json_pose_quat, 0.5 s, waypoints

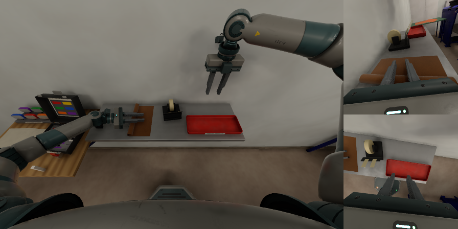R 562 -200 1142, 0 0 -100, 0 -100 0, 42. L 585 197 901, 27 -91 -32, -96 -26 -9, 32. Base. Head 0 52. Camera 130 0 1508, 62 0 -79, 0 -100 0
{"right": {"position": [0.562, -0.200, 1.142], "rotation": [0.001, 1.000, 0.000, -0.002], "gripper": 0.042}, "left": {"position": [0.585, 0.197, 0.901], "rotation": [0.326, 0.628, -0.514, 0.485], "gripper": 0.032}, "base": [0.000, 0.000, 0.000], "head": [0.000, 0.900]}

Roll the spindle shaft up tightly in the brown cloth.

{"right": {"position": [0.562, -0.200, 1.143]}, "left": {"position": [0.581, 0.240, 0.934], "rotation": [0.393, 0.589, -0.575, 0.409], "gripper": 0.111}}
